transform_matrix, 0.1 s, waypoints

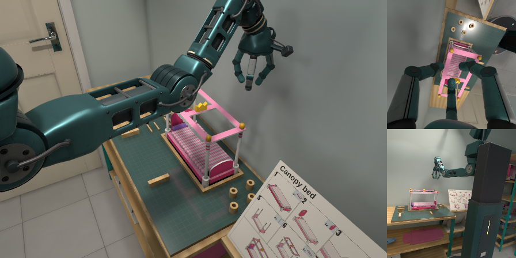R 675 137 413, 0 0 -100, -96 28 0, 36, tips 0 -26 153, 23 13 152, -23 13 152. Base. Camera 170 -379 790, 41 67 -62, 86 -51 2
matrix: -0.276 -0.961 -0.002 0.675 -0.961 0.276 0.003 0.137 -0.003 0.003 -1.000 0.413; gripper: 0.036; thumb: 0.000 -0.026 0.153; index: 0.023 0.013 0.152; middle: -0.023 0.013 0.152
base: 0.000 0.000 0.000

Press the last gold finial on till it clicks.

matrix: -0.276 -0.961 -0.002 0.675 -0.961 0.276 0.003 0.137 -0.003 0.003 -1.000 0.439; thumb: 0.000 -0.026 0.152
base: 0.000 0.000 -0.001
